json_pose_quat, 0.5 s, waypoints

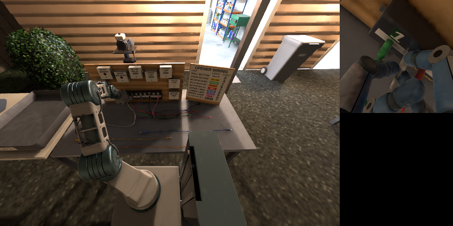R 303 -639 94, -4 -63 -78, -100 6 0, 0, tips 0 -7 156, 28 0 157, 0 13 157, 24 0 99. Base. Head -90 48. Camera -60 86 726, 0 -67 -74, -100 0 0
{"arm": {"position": [0.303, -0.639, 0.094], "rotation": [0.243, 0.647, -0.686, 0.226], "gripper": 0.000, "thumb": [0.000, -0.007, 0.156], "index": [0.028, 0.000, 0.157], "middle": [0.000, 0.013, 0.157], "ring": [0.024, 0.000, 0.099]}, "base": [0.000, 0.000, 0.000], "head": [-1.570, 0.838]}

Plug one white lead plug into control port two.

{"arm": {"position": [0.302, -0.638, 0.094], "rotation": [0.244, 0.646, -0.686, 0.227], "thumb": [0.000, -0.003, 0.154], "middle": [0.000, 0.005, 0.153], "ring": [0.023, 0.000, 0.099]}, "head": [-1.569, 0.838]}
